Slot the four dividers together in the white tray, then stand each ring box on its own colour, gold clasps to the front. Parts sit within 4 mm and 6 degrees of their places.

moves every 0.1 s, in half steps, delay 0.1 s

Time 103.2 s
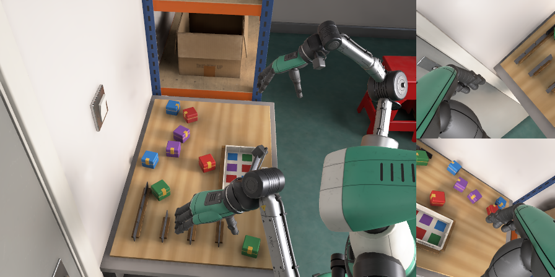C544 R556686492501600501403501523096t515488623i521606624m504606625r487607622l472604602e643690506 L500690376501600500597499477096t515512623i521394624m504394625r487393622l472396602e548693307

hold
R502494499 L502492499
R506480499501500502500e508482498 L506478499501500502500e489498509
R508464498e514462496 L509462499e484490512
R508450498e518444496 L509448499e489476513
R506444499e516434492 L506442499499500503500e494466518
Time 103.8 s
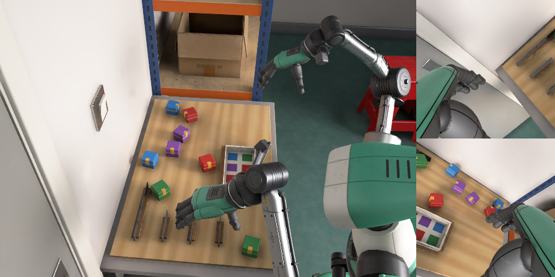C544 R556681492500600501403500523096t515488623i521606624m504606625r487607622l472604602e644686505 L501684376500600500597500477096t515512623i521394624m504394625r487393622l472396602e546692309

R503444501500500500500e515434491 L502444499e499462517
R500452500e515440493 L499454498e503464512
R500458500e516444495 L499458498e505464509
R500458500e516444495 L500458500e505462509
R500456500e514444496 L500458500e507462507
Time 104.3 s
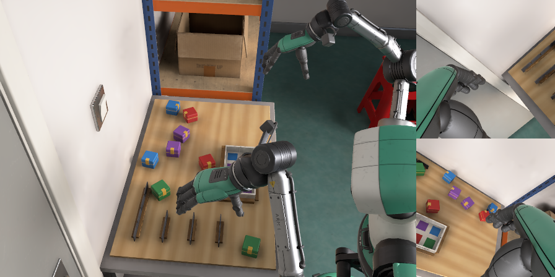C544 R557667492500600501403500523096t515488623i521606624m504606625r487607622l472604602e648669503 L502671376499600500597501476096t515512623i521394624m504394625r487393622l472396602e546683312

R498458501e512444497 L498460501e507462507
R498458501e511442495 L498458501e508462509
R497460499e511444495 L498458501e506462510
R497462499e511446495 L498462501e506464510
R496460500e509446495 L497462502501500497500e506466513
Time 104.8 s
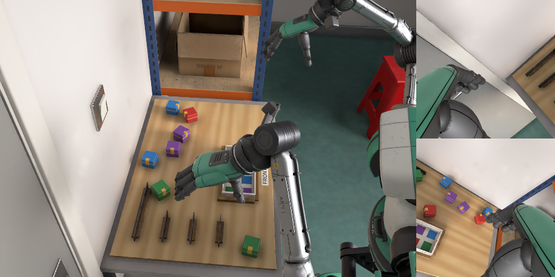C544 R557656492500600501403500523096t515488623i521606624m504606625r487607622l472604602e651654502 L502660376499600500597501476096t515512623i521394624m504394625r487393622l472396602e548673314

R497462502e507448496 L496464500e503470517
R494472501e506452499 L494472501e501478513
R494486501499500498500e506466501 L494486501e498492513
Re499484503 L496498500e496504509
R498502501 Le495508508
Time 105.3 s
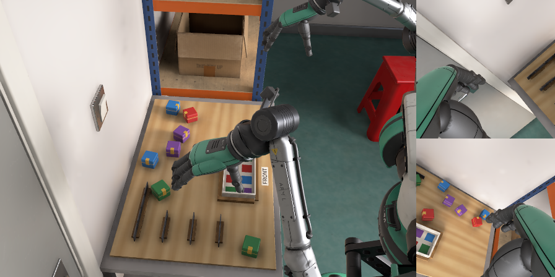C544 R556650492501600500403501523096t515488623i521606624m504606625r487607622l472604602e652642501 L501654376501600500597499476096t515512623i521394624m504394625r487393622l472396602e549666318

hold
L500496500500500500500
hold
B501499500
B506493500
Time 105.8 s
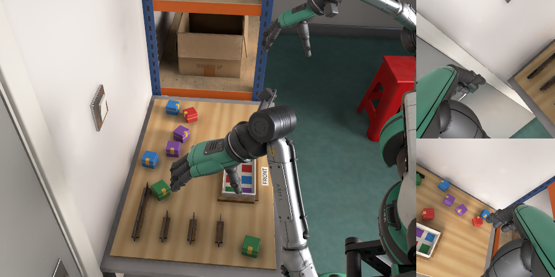C544 R556650492501600500403501523096t515488623i521606624m504606625r487607622l472604602e652642501 L500654376501600500597499476096t515512623i521394624m504394625r487393622l472396602e548668319

B515484500
B524474501
B530467501
B534463501
L500498504 B535462501
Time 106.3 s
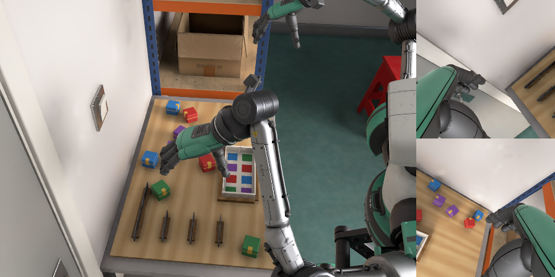C544 R548650505501600501403501523096t515488623i521606624m504606625r487607622l472604602e646641512 L493654389501600500597499477096t515512623i521394624m504394625r487393622l472396602e542668329

B533464501
B528469501
B521477500
B513486500
hold
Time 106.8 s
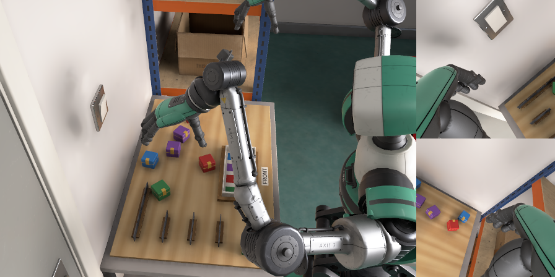C544 R537650525501600500403501523096t515488623i521606624m504606625r487607622l472604602e634641533 L482654409501600500597499477096t515512623i521394624m504394625r487393622l472396602e531667350

hold
hold
hold
hold
hold
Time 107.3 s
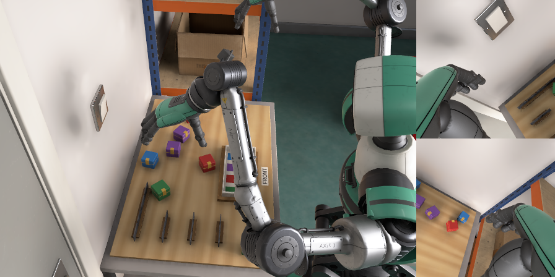C544 R537650524501600501403501523096t515488623i521606624m504606625r487607622l472604602e634641534 L483654408501600500597499477096t515512623i521394624m504394625r487393622l472396602e530667351

hold
hold
hold
hold
Li501500500m501500500r500516501l500505502
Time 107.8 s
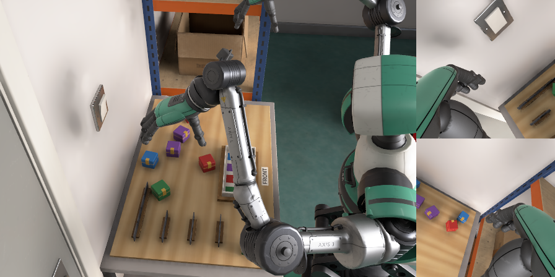C544 R537650524501600500403501523096t515488623i521606624m504606625r487607622l472604602e634641534 L482654408501600500597499477096t515512623i521394624m504394625r487393622l472396602e530667351

Li502500500r500544493l502529507
Li502500500m502500500r502562465l506558491
Lr503548448l507559463
Lr502520457l505534455
R500500500 L500500500i501500500r501504480l501507468
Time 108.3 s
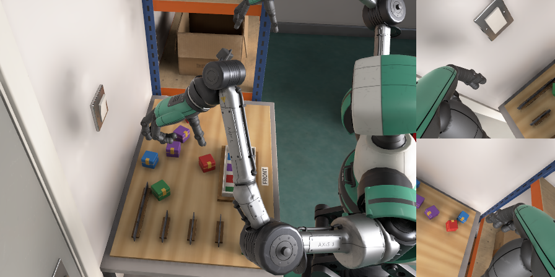C544 R537650525501600500403501523096t515488623i521606624m504606625r487607622l472604602e634641534 L482654408501600500597499477096t515512623i523394624m506394625r490459580l479460583e530667351

Ll500499489
Lr500500498
Lr500500496l500500497
Ri501500500m501500500r500484501l500495502 Lr500500498l500500498
Ri502500500r500456492l502471507 Lr500500498
Rm502500500r502438465l506442491 Lr500500499l500500499
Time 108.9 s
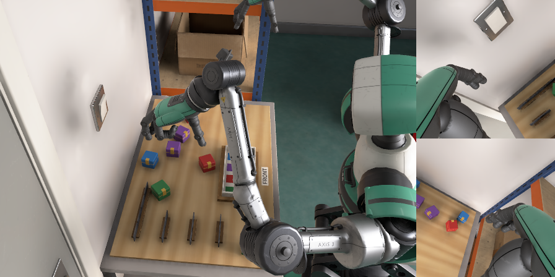C544 R537650525501600500403501523096t515488623i521606624m504606625r487603622l472603603e634641534 L482654408501600500597499477096t515512623i524395624m506394625r490460567l478461561e530668351

Ri502500500r503452448l507441463
Rr502478457l505467455
Rl501493468
Rr500500495l500501489
R500500500t500501500i500496501m500498500r500501496l500500494 Lt500498500i500504501m500502500
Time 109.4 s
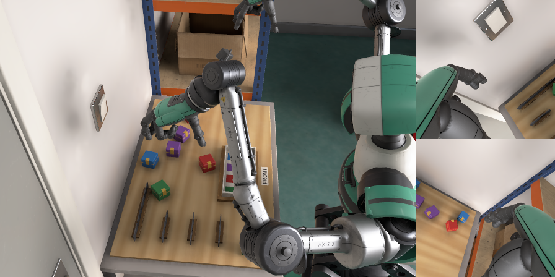C544 R537650525501600500403501523096t515488623i524605624m506606625r490540570l478539565e634641534 L482654408501600500597499477096t515512623i524395624m506394625r490460566l478461560e530668351

R493516500t500507501i500490501m500493500 L497510502t500493501i500510501m500507500e502502492
R483538496502500503500t500511501i500486501m500488500 L489526505500498500500t500489501i500515501m500512500e504502483
R468578487504498507500t500514501i500488500m500488500r500500499 L476556510500496500500t500486501i500512500m500512500e507510470
R452616475505496511500t500513500i500489500m500488500 L463586516500496500500t500488500i500511500m500512500e503528470
R444642462500492519500t500511500i500496500m500489500 L455608518500494500500t500489500i500511500m500512500e496548479
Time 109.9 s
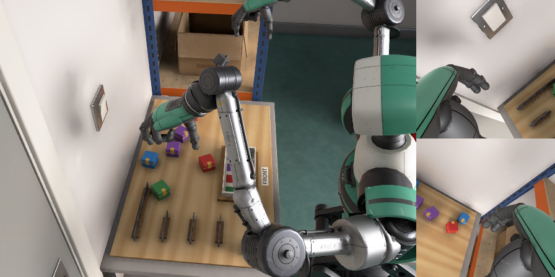C544 R534658523498600502403498522080t515499624i524591626m506595625r490541566l478539559e634644536 L480660409501600500598499478079t515501624i524409626m506405625r490460566l478461560e531668348

R441648449490488530500i500496500m500495500 L450618519500494500500t500488500i500512500m500512500e493558488
R442634432474484546500t500502500i500500499m501500500 L451618520501494502500t500487500i500511500m500512500e495554491
R446618420457480559500t500506500i500497500m500499500r500500499 L453620519500494500500t500489500i500512500m500512500
R448580438446480568500t500501500i500499500m500499500r501500500 L458614519501494502500t500490500i500511500m500512500
R445548475443484572500m500497500r501500500e504712518 L458610519501494502500t500491500i500506500m500510500
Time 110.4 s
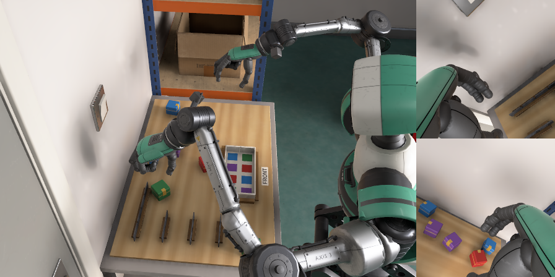C544 R518692508469594485405471514062t515510624i524585625m506587625r490540566l478539559e633667547 L468690414501600500599499483043t515483624i524426626m506423625r490460566l478461560e530681345

R438528510458490561500t500498500r500500501e490676499 L459606518501494502500t500492500i500503500m500505500
R434522531483496541500r499500500e468622489 L461602517500494500500t500497500i500501500m500503500
R429520541503498524500t500499500e450578491 L463598513500494500500i500502500
R425518539521498508500e430558489 L465590512501494502500t500499500i500501500
R423518531535494495500e412548486 L468588513
